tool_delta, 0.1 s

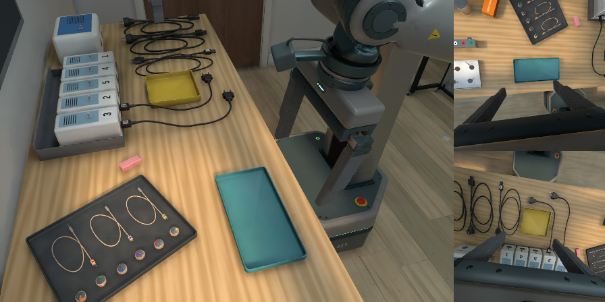R -186 362 936, 0 100 0, 26 0 -97, 128. L 118 398 401, -13 99 8, -35 -13 93, 128. Camera 605, 0 68 73, 100 0 0

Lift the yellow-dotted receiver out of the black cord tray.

R500500500 L535489536499500500500
